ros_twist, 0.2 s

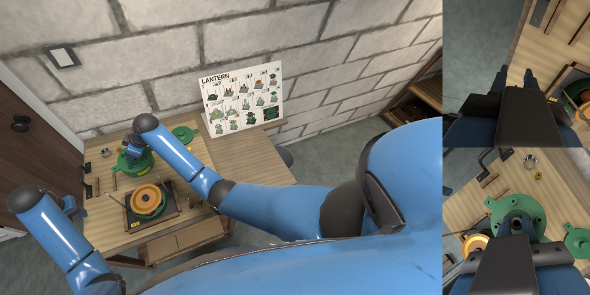R 597 152 172, 26 47 -84, 89 -45 2, 26. L 461 393 92, 8 4 -100, 17 -99 -2, 38. Base. Camera 97 -26 815, 52 -20 -83, -36 -93 0

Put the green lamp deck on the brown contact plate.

right_twist: {linear: {x: -0.168, y: -0.007, z: 0.210}, angular: {x: -0.02, y: 0.00, z: -0.49}}
right_gripper: {position: 0.016}
left_twist: {linear: {x: 0.000, y: 0.000, z: 0.000}, angular: {x: 0.00, y: 0.00, z: 0.00}}
left_gripper: {position: 0.038}
cmd_vel: {linear: {x: 0.000, y: 0.000}, angular: {z: 0.00}}
